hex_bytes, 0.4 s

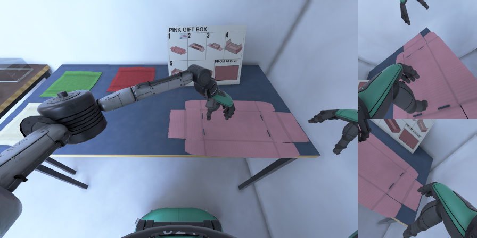R 487 384 240, 0 100 0, 0 0 100, 96, tips 15 -12 123, 21 106 124, 4 106 125, -13 107 122, -28 104 102. L 163 431 355, -1 100 0, -99 -1 -11, 60, tips 15 -10 124, 21 -84 126, 4 -84 125, -12 -85 122, -27 -84 111. Base. Head 0 44. Camera 507, 0 78 62, 100 0 0

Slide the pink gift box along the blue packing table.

80080080080080080000080080080080080080080080080080080080080080080080E7B39EC8078089A8613800800800800800800800800800800800800800800800800800800800800
